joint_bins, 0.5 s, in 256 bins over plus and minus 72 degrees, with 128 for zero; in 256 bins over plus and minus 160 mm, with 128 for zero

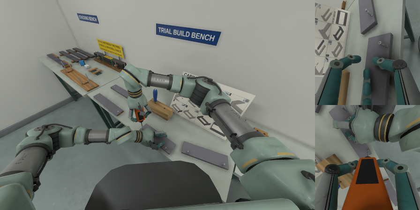R joints 83 3 -79 88 -142 125 141, 469 65 175, 1 -1 -100, 20 98 -1, 36, tips 0 -29 145, 27 14 145, -14 11 145. L joints 61 35 -100 115 -149 28 -105, 400 -55 35, 18 -80 -57, -91 10 -41, 31, tips 0 21 144, 23 -13 146, -19 -13 145. Torso joints 441. Base. Camera 104 -5 618, 70 -5 -71, -7 -100 0

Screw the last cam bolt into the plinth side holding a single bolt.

128 128 128 128 128 128 128 38 128 128 128 128 128 128 128 128 128 128 128 128 128 128 128 128 66 128 128 128 128 128 128 128 128 128 128 128 128 128
